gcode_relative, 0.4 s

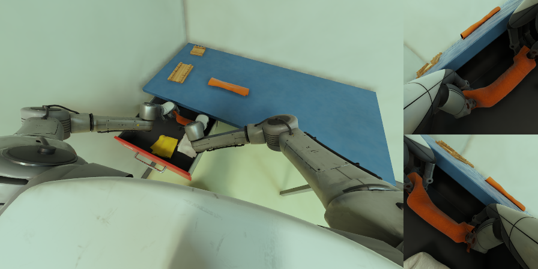R 564 133 28, 18 -2 -98, 98 -9 18, 0, tips 19 52 131, 27 66 137, 4 56 133, -11 55 131. L 602 319 29, 15 -5 -99, -94 30 -16, 0, tips 19 -52 131, 26 -64 136, 4 -57 134, -11 -56 131. Base. Head 14 60. Camera 120 19 729, 48 12 -87, 24 -97 0

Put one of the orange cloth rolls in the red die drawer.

T1 G91 G1 X-3.4 Y1.0 Z4.5 A0.0 B0.0 C0.0 S15.1
T1 M100 (thumb) -6.2 -41.9 15.2
T1 M100 (index) 2.4 21.4 8.2
T1 M100 (middle) 1.0 16.5 5.1
T1 M100 (ring) 0.0 8.4 -0.1
T2 G91 G1 X-4.2 Y1.8 Z4.9 A0.0 B0.0 C0.0 S14.6
T2 M100 (thumb) -5.6 41.4 14.5
T2 M100 (index) 2.5 -21.4 7.3
T2 M100 (middle) 2.2 -16.6 4.4
T2 M100 (ring) 0.0 -7.5 -0.1
